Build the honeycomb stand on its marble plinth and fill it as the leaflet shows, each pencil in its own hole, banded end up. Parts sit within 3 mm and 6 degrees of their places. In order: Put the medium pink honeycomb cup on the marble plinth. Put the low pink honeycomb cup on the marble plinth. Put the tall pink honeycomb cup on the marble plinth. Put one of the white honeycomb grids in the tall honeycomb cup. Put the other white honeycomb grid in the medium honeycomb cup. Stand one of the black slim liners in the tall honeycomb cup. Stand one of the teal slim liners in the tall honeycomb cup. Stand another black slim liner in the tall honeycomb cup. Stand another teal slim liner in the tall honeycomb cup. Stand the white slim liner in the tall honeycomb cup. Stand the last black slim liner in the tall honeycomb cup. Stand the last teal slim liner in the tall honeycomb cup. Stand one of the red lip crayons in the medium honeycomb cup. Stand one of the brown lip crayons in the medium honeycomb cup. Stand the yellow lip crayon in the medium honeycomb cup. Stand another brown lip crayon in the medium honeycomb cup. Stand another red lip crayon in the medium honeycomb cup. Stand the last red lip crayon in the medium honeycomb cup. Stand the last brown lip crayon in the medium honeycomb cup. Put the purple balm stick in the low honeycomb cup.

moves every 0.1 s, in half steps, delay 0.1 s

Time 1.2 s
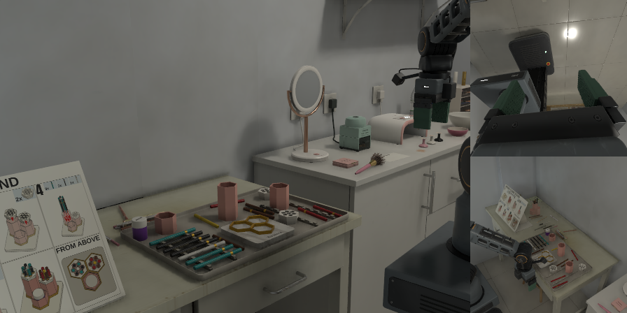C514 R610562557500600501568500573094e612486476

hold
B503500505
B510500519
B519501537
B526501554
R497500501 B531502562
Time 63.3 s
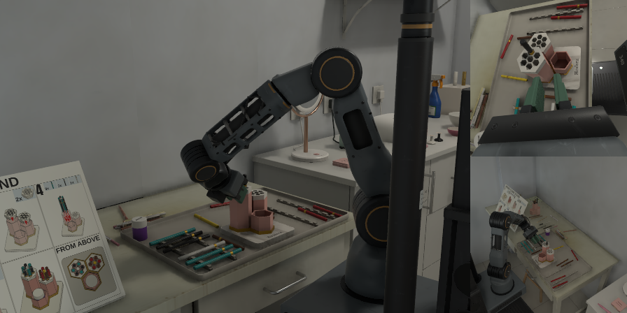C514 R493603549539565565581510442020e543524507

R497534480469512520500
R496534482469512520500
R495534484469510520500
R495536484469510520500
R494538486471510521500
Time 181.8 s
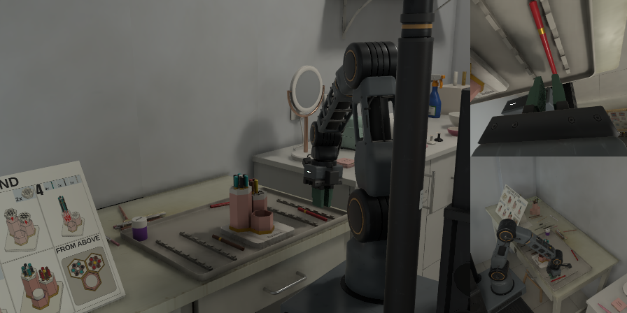C514 R550623586496600492587508549015e564522523

R502528501509492496500
R500520500
hold
hold
hold
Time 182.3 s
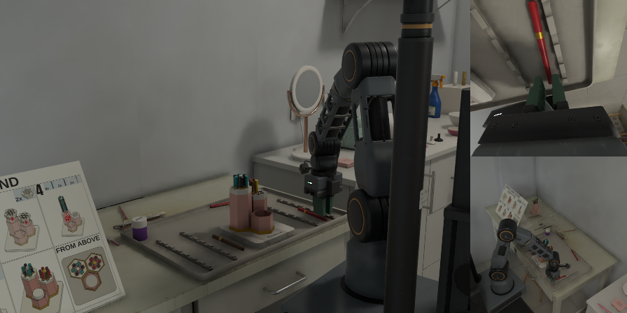C514 R551628586500600500583500556015e564522524

R500512500
R502524501502500501500
R502526501
R501520498
hold
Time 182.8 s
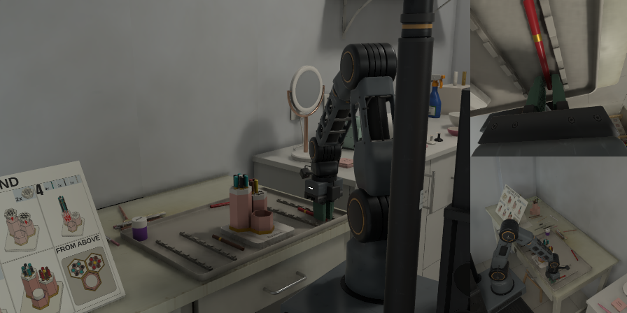C514 R551633586499600501583500556015e563523526

R500504500
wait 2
R500500500500500500496
hold
R500500500500500500496
R500500500500500500497
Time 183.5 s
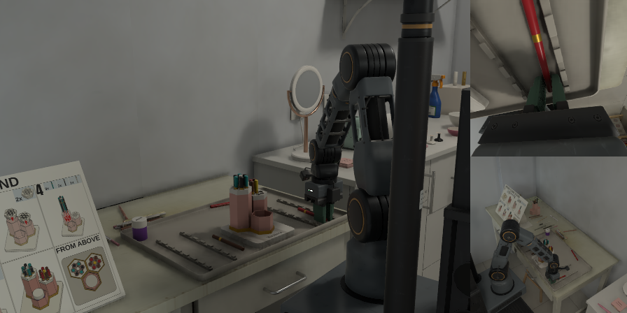C514 R551634586499600501583500556011e563523527

hold
hold
hold
hold
R500500500500500500497
hold
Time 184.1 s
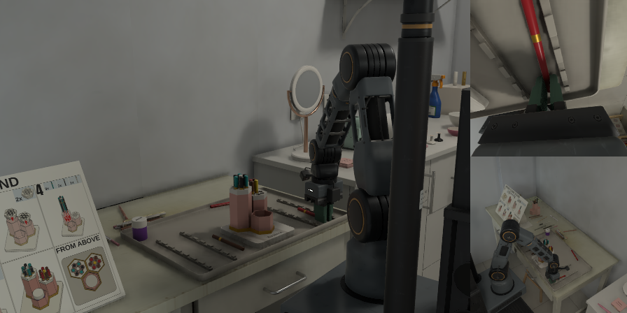C514 R551634586499600501583500556009e563523527

R500496500
R498482499
R498468499500498500500
R496470495500492500500
R493482492500484500500
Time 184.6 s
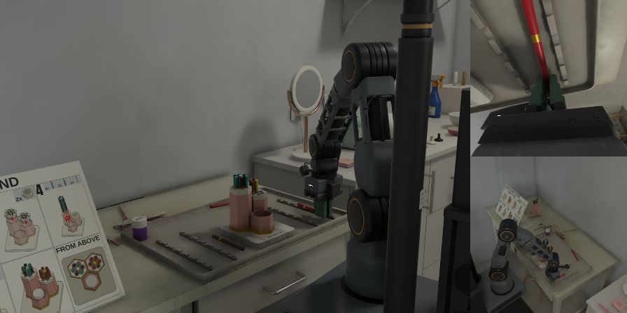C514 R551629586499600501581500558009e564522523

R491504491500482500500
R493520492500486500500
R496528495
R498526499
R500518500
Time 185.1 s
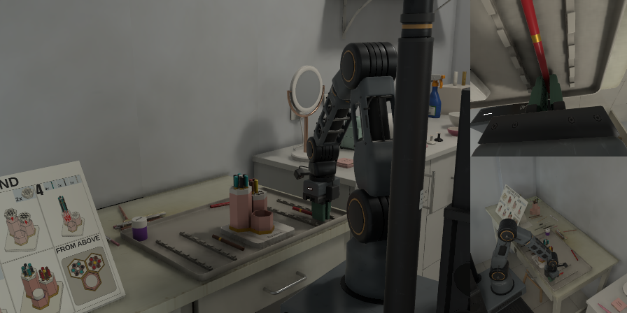C514 R549632584499600501575500566009e563522524

hold
hold
R500500500500500500511
hold
hold
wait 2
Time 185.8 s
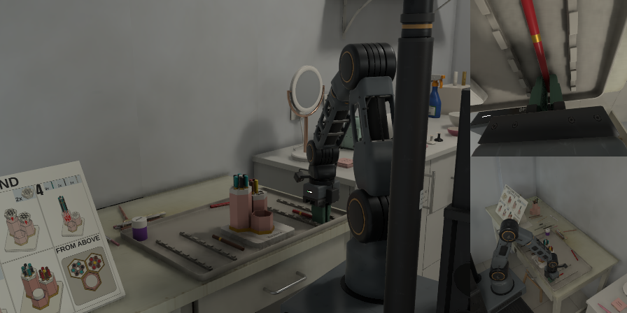C514 R549634584499600501575500566015e563523526

hold
hold
hold
R499480502
R494458508
R477446526
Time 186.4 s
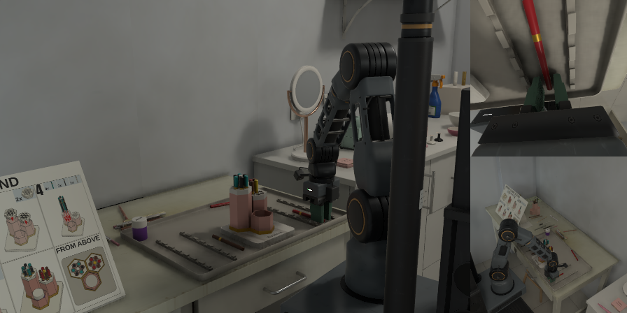C514 R549631584499600501575500566020e563523525

R458448548
R442460567
R432478577
R438504569
R450522555
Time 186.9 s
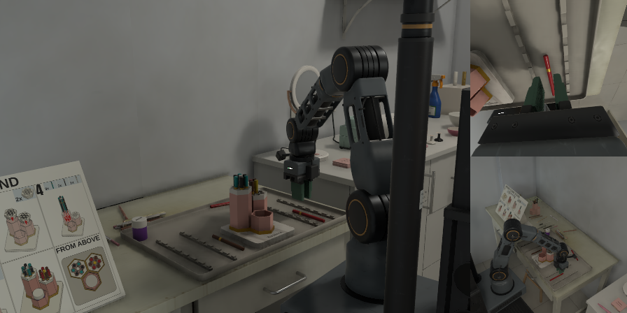C514 R536621599500600501575500566020e560524530

R471534532
R488540514
R499526502
hold
hold
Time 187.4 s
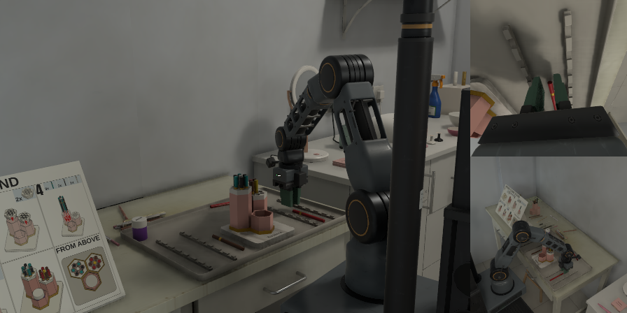C514 R530628605499600501575500566020e555530540

hold
R500514500
R500526500
R500528500
R500520500
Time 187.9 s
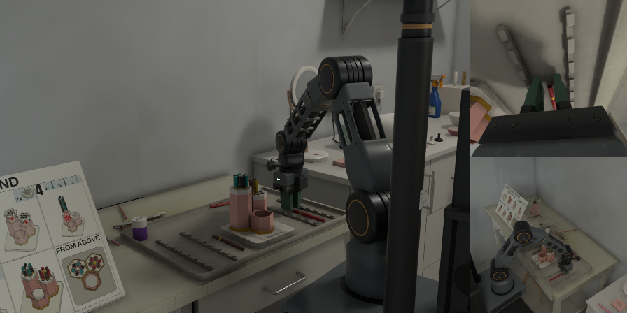C514 R530632605499600501575500566020e554530541

hold
hold
R500500500
hold
R500500500498500499496
hold
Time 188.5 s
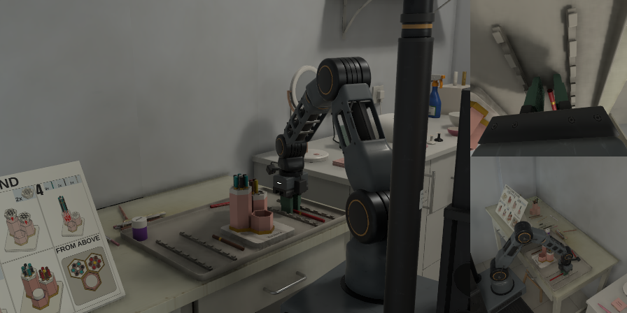C514 R530634605499600501575500566020e554531542

R500500500500500500496
R500500500500500500496
hold
R500500500500500500497
hold
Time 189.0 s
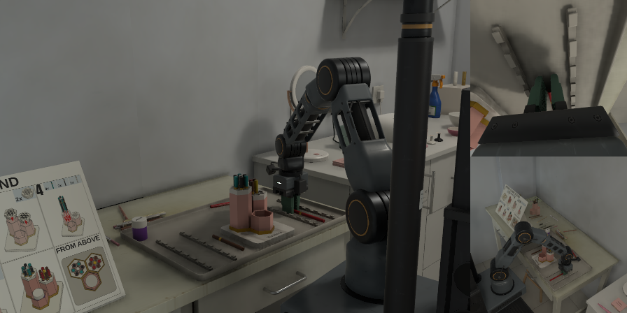C514 R530634605500600500575500566009e554531543

R500500500500500500497
hold
hold
R500496500
R500480500501500503500
R498460499502498505500
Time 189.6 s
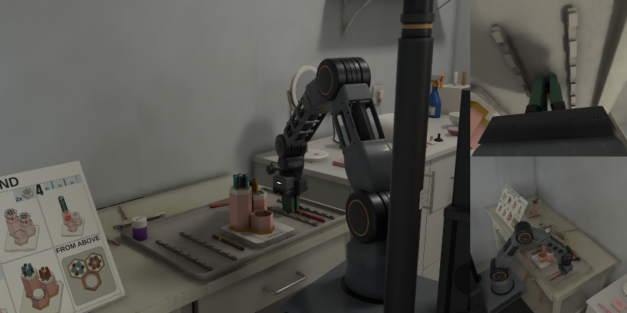C514 R530633605500600500575500566009e554531542

R494446494504492514500
R487440491508488523500
R482438486511484531500
R482438483510484532500
R481438481510482532500
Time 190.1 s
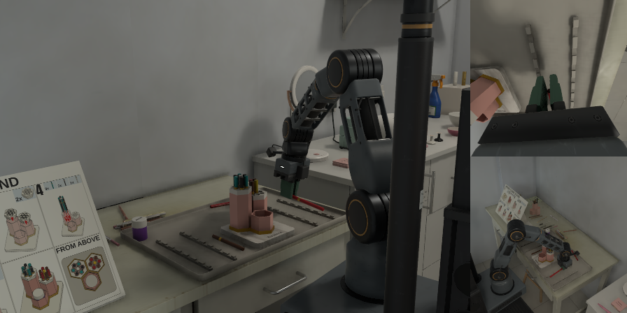C514 R527618603481598506568509573009e560524530

R479438480510482532500
R476438478510484532500
R475438475510484532500
R476438473512482533500
R476440473510482532500
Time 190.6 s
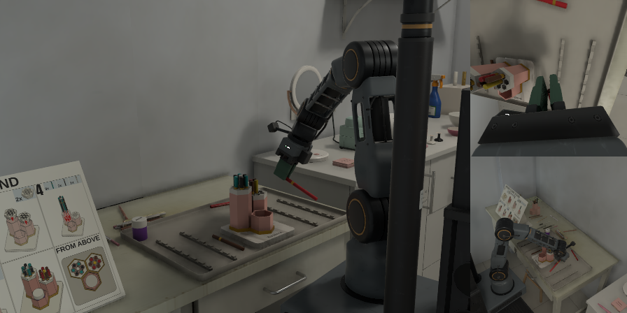C514 R521601597452587510551519584009e565521517

R474440472510484532500
R475442471510484532500
R475444471511482531500
R477446472510482532500
R478450470510482532500
